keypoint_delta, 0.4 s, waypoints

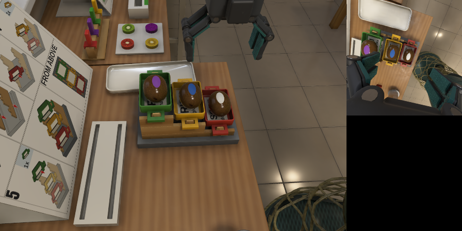R 96 333 383, 0 100 -1, 100 0 6, 112. Base. Camera 1339, 1 82 58, 100 -2 0

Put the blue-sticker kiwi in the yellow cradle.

R518482500498502501507499501 B500500500
